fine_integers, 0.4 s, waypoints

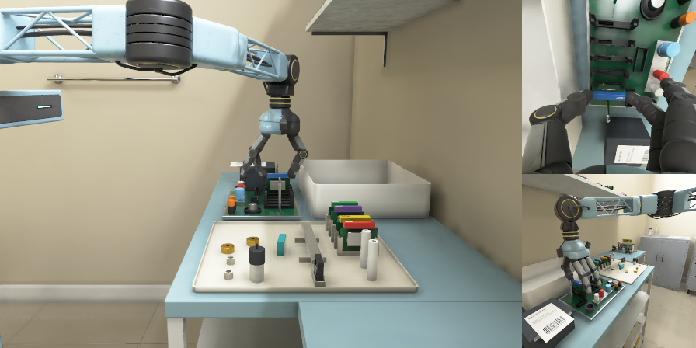R 737 337 87, -2 -2 -100, -99 -14 2, 56, tips 0 -40 175, 30 95 176, 0 39 178, -30 95 176. Camera 830 -856 321, -12 97 -20, 99 12 0
73671,33740,8701,23473,-20471,-63,5562,0,-3986,17517,3034,9518,17640,0,3906,17775,-3034,9479,17635

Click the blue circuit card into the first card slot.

73685,33752,9202,23297,-20671,-62,6700,0,-4620,17502,3034,11340,16529,0,4416,17753,-3034,11401,16525
